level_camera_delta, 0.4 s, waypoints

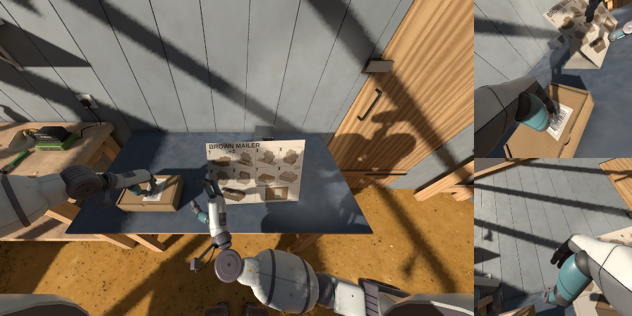R -146 536 292, -68 27 68, 39 -66 65, 62, tips 21 17 153, 30 99 155, 6 99 155. L -384 626 348, 2 100 1, -56 2 -83, 0, tips 21 -54 152, 30 -66 155, 6 -63 153. Base. Head 0 49. Camera 1517, 0 75 66, 100 0 0

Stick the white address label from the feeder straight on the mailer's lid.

R500501500500500500501i500500500m500500500 L521504496499491502501t503487495i499512495m500503498 B500500500 E501500
